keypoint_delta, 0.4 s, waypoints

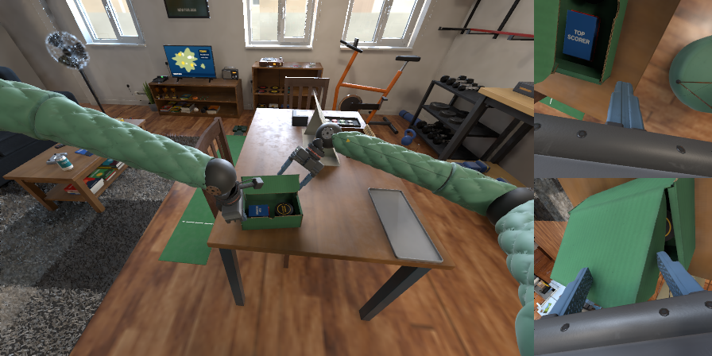R 85 482 548, -61 74 -27, 79 60 -14, 85. L -79 508 398, 19 97 17, 9 16 -98, 0. Base. Head 0 40. Camera 641, 0 65 76, 100 0 0

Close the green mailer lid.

R503509469502507522493508546 L543500478486503505485500514 B500500500
